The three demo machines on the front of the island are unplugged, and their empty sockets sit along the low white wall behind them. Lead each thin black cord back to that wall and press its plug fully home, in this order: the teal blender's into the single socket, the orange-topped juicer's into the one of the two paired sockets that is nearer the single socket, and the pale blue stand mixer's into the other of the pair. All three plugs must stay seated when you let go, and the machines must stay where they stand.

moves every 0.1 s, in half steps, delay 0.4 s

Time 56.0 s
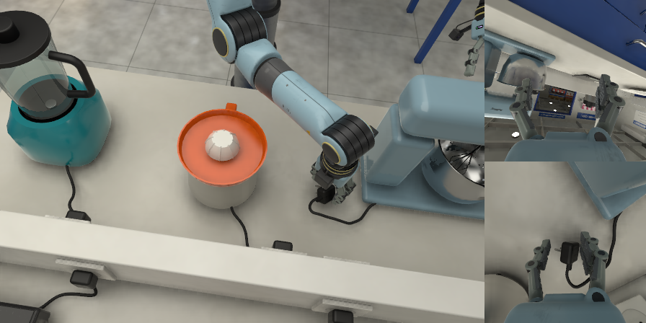C560 R555682339514598512568499426054e503631398 L661666409503555416596523518104e611643518

R503492510502524498500
R505490514502520498500
R507490516502520498500
R507490516502520498500
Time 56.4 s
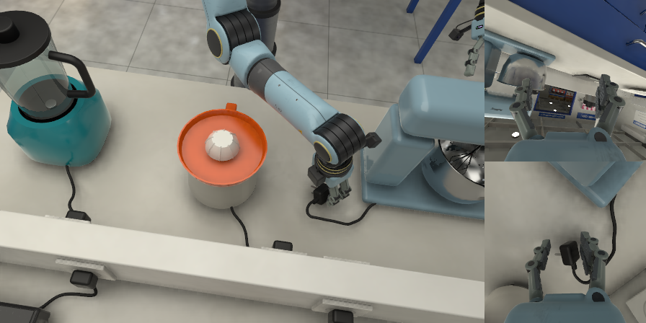C560 R554682338518598510549500413054e500633399 L661666409503555416596523518104e611643518

R505492516500518498500
R505496516500518498500
R505496514502514498500
R505498510502510500500
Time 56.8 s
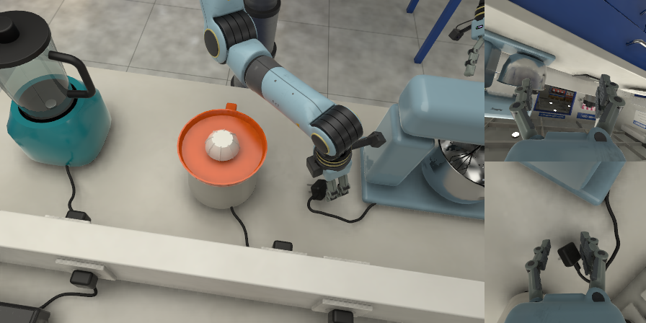C560 R555680341521597508533500406054e499635402 L661666409503555416596523518104e611643518

R502498504
hold
hold
hold
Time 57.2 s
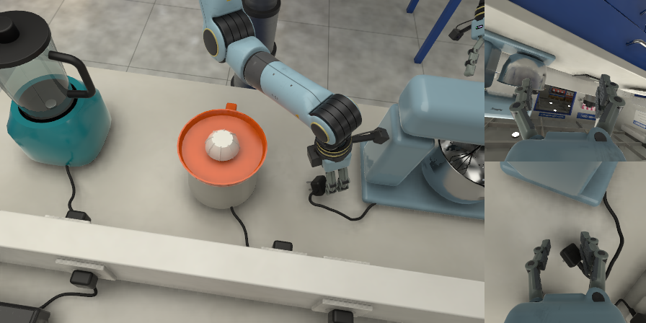C560 R557679344524597505521500402054e498637406 L661666409503555416596523518104e611643518

hold
R496500496502494502500
R493500490506488504500
R491500484510482505500
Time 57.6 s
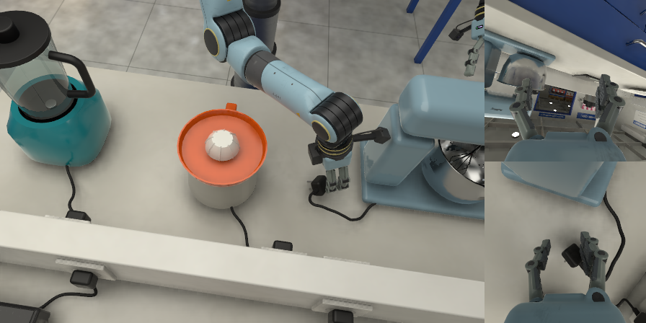C560 R557679344523597505519500402054e498637406 L661666409503555416596523518104e611643518

R491498483511476509500
R489498483513474509500
R489498487513474509500
R487498491513474509500
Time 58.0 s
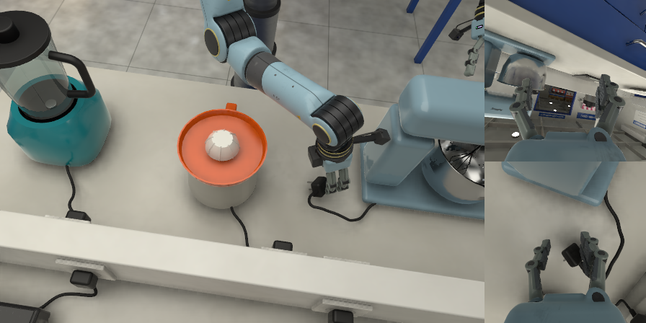C560 R556679343522597508523503403054e499636404 L661666409503555416596523518104e611643518

R486498495513474509500
R486498495513474509500
R488496495511474509500
R490496493511474509500
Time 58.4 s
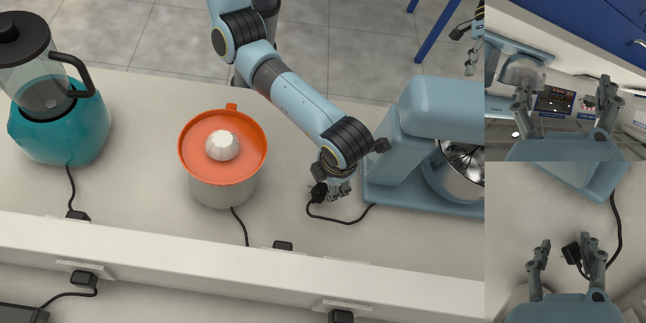C560 R554679340513597521540514409054e504628395 L661666409503555416596523518104e611643518

R490498493511476509500
R492498494508482508500
R494498496504490504500
R496498500502496502500
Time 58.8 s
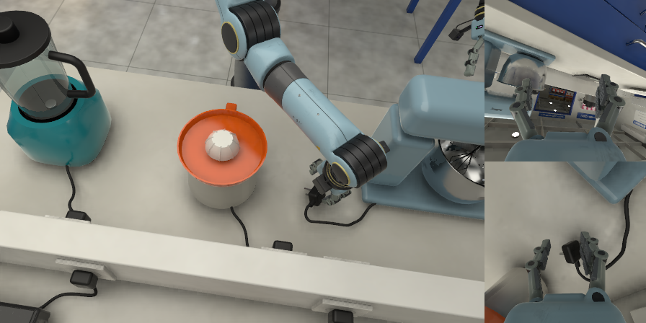C560 R551679338501595531556525421054e509619388 L661666409503555416596523518104e611643518

R498498500
hold
hold
hold
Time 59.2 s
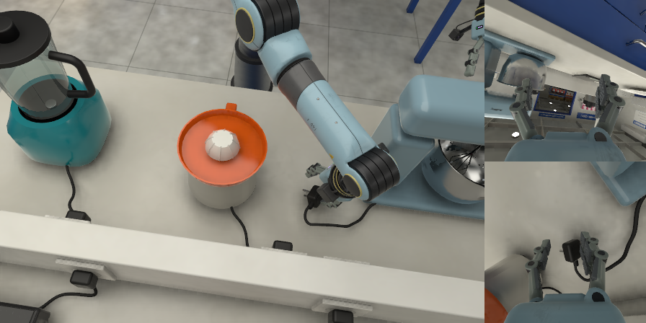C560 R550679337492592537565533431054e514607383 L661666409503555416596523518104e611643518

R502486496
R501474490
R503462486
R503462486500494498500
